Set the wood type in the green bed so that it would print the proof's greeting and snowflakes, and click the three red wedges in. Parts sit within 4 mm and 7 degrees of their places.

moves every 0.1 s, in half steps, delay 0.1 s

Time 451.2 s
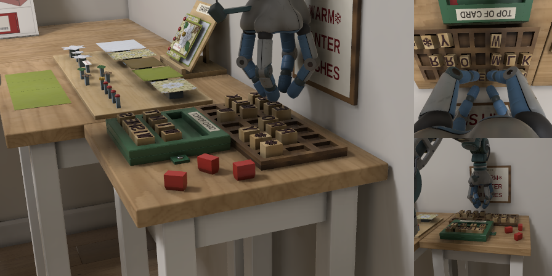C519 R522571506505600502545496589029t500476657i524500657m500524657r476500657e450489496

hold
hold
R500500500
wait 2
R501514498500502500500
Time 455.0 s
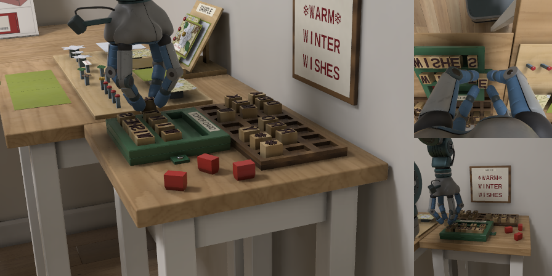C519 R467574510505600502542496591030t500476658i524500657m500524658r476500657e409466491

hold
R502500494500498500500
R506500485500496500500
R511500476
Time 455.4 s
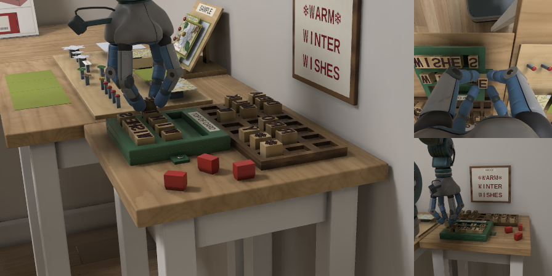C519 R468574508505600502541496591030t500476658i524500657m500524657r476500657e409466491

R512500470
R511500468t500501499
R511500468
R513500468
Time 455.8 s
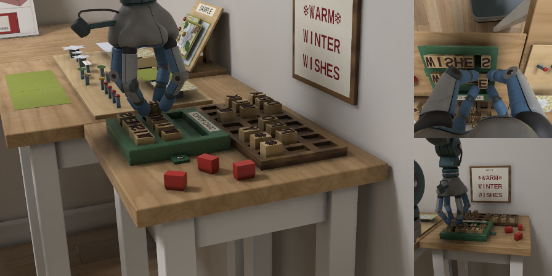C519 R470574502505600502541496591030t500476657i524500657m500524657r476500657e411466488

R512500470
R508500477t500501500
R504500486
R501498496
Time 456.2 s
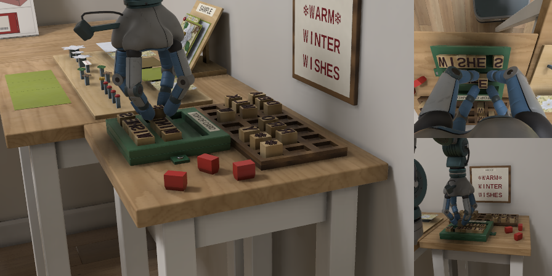C519 R472574497505600502541496591030t500476657i524500657m500524657r476500657e412467486

R499496504
R496496515t500501500m500498500
R491500525
R492504521
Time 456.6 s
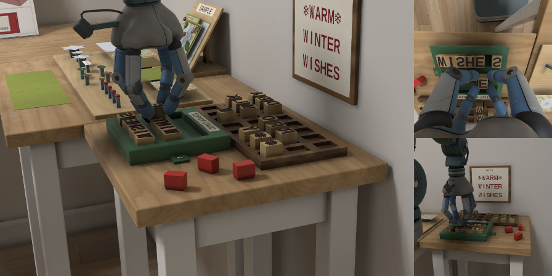C519 R471574499505600502541496591030t500476657i524500657m500524658r476500657e411466487

R495508509
R499512504
R499512502
R500510500
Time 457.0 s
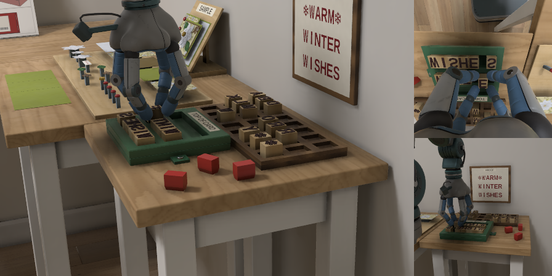C519 R471576501505600502541497591029t500476658i524500657m500524658r476500657e412467488

R501506498
R501504498
Ri497500500
hold
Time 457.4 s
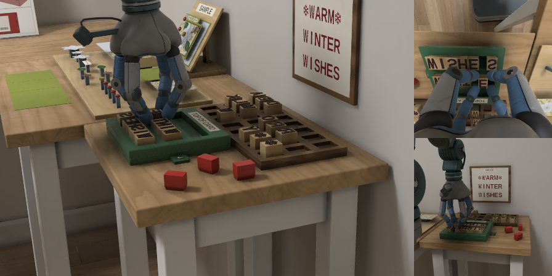C519 R471577501505600502541496591029t500476658i524500657m500524658r476500657e413467488

hold
hold
hold
Rt500497500i501500499m500502499r498500500
Ri502500499m500503499r497500500
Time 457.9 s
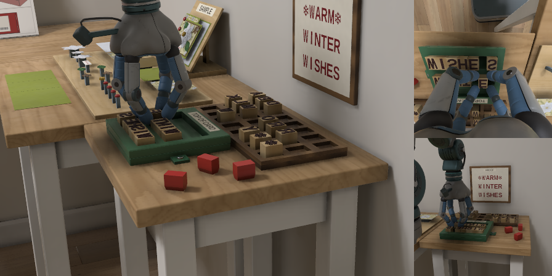C519 R471577501505600502541496591030t500475658i524500658m500524658r475500657e413467488

Rt500497500i503500499m500503499
Rm500502500r498500500
hold
hold
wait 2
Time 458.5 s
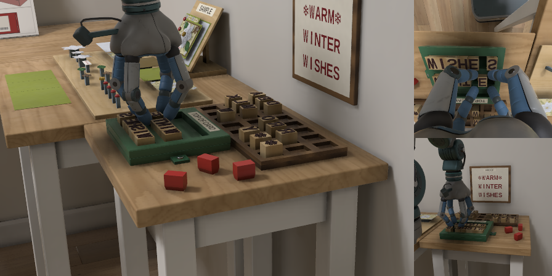C519 R471577501505600502541496591036t500472658i527500657m500527657r472500657e413467488

R500494500
R500482500
R505474497
R522474489
R541480480499502502500t500502499i498500499m500498499r503500499
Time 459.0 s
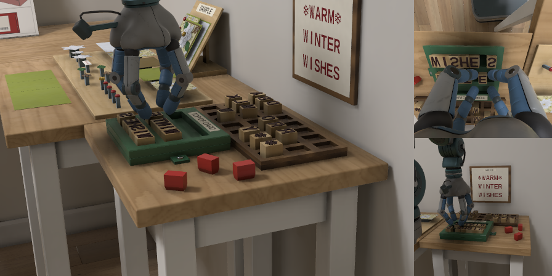C519 R472573500505600502541496591036t500472658i527500657m500527657r472500657e411466487

R557488474t500511495i484500493m500484493r517500493
R568494470499500502500t500503499i497500499m500497499r504500499
R576498462499500502500t500513494i481500491m500481491r519500490
R583500460499502502500t500497502i503500502m500503502r498500502
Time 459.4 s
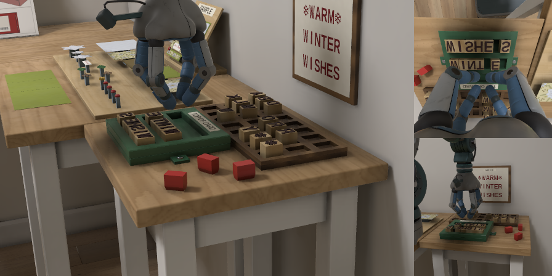C519 R485570494503600502541497591022t500479655i519500654m500519654r482500654e423470486

R586500459t500509496i486500493m500486493r514500493
R585500461498500499500t500495503i506500504m500506504r494500504
R586500459498500501500t500495503i509500505m500509505r490500505
R583502460498502501500r487500506
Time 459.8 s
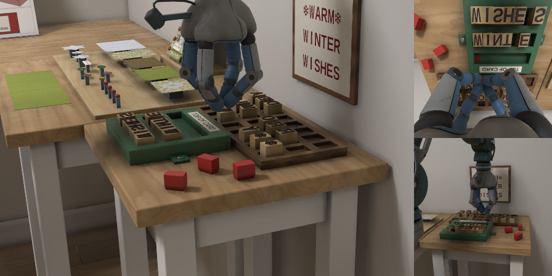C519 R503570485501600501542499591013t500482654i513500652m500514652r487500652e438478483

R576502464
R563500471
R547500477
R533502486i501500500
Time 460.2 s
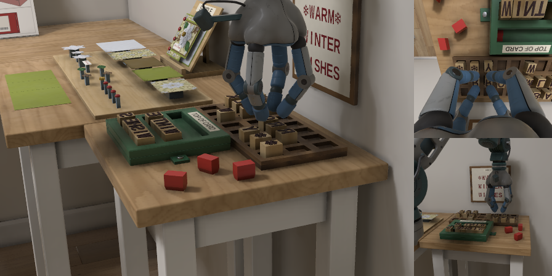C519 R518571478500600500543500590028t500476657i523500657m500523657r476500657e449488481

R519502493
R509502496
R504502499500500500500
hold
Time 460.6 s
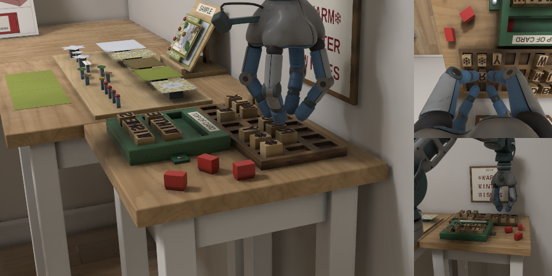C519 R522571476500600500543500590028t500476657i524500657m500524657r476500657e451491481

hold
R500500500
hold
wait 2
R500512500500502500500
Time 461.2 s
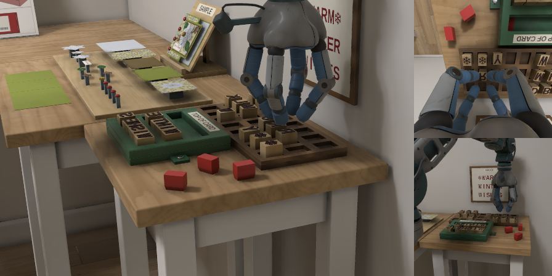C519 R522572476500600500543500590028t500476657i524500657m500524657r476500657e451491481

R500526500
R500530500
R500526500
R498520499
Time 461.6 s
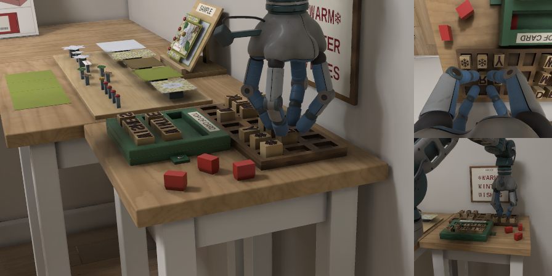C519 R522577476500600500543500590028t500476657i524500657m500524657r476500657e453493480

R500512500
R500506500
hold
hold
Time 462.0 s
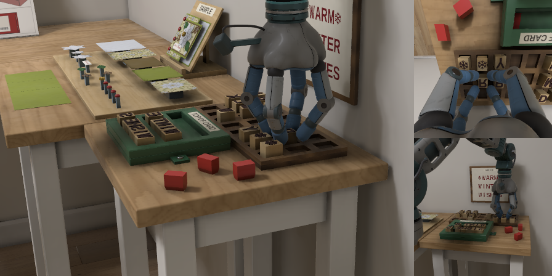C519 R522579476500600500543500590030t500476658i525500657m500525658r475500657e453493480

hold
R500484500
R499468502i499500500
R490462506
R478468513
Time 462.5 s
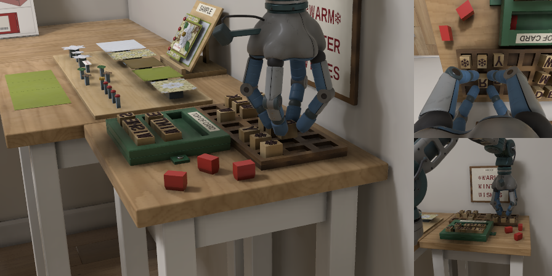C519 R521574477500600500543500590030t500475658i525500658m500525658r475500657e451491481

R456476526
R434488536m500499499
R419494547
R409498552i498500500r501500500e432448515
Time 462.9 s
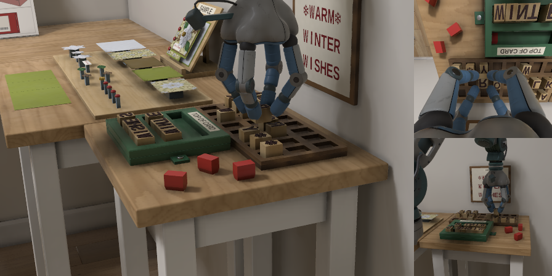C519 R508570484501600500543500590030t500475658i525500658m500525657r475500657e440480484

R405500555499498502500e430454514
R403500553
R405500555i498500499
R407500554m500499500
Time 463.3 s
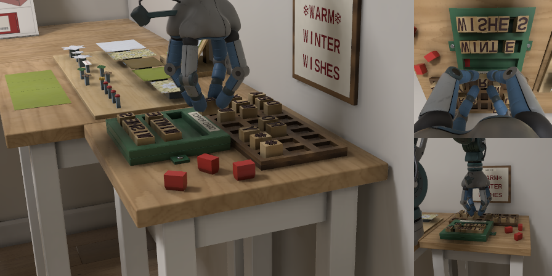C519 R488570496501600500543500590030t500475658i524500658m500525657r475500658e424470488

R414500550
R425502542501498502500
R444506533
R461508523
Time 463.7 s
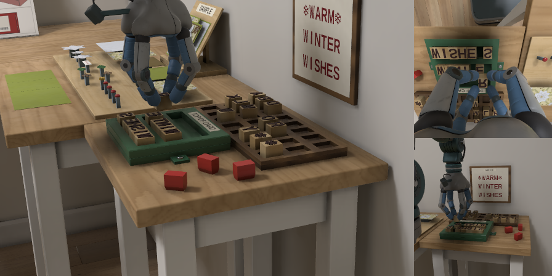C519 R471571505501600500542500591030t500475658i524500658m500525657r475500658e412467490

R478514513
R490516506i499500499
R498514501t500501499r502500499
Rm500498500
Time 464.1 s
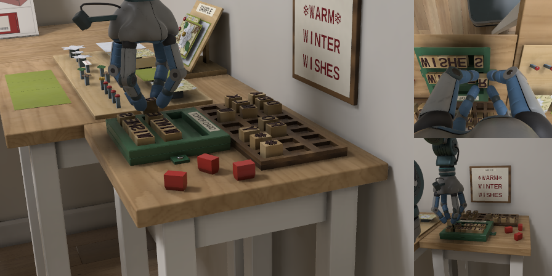C519 R468574507500600500542500591030t500475658i524500657m500525657r475500658e412467490

R500502500
Rt500501500
hold
Ri498500499
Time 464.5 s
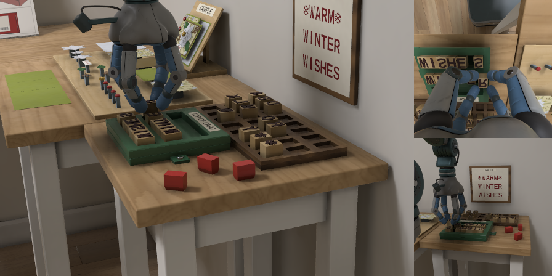C519 R468574507500600500542500591030t500476657i525500657m500524658r476500657e412467491

hold
Rm500499499
R501500498
R504500493
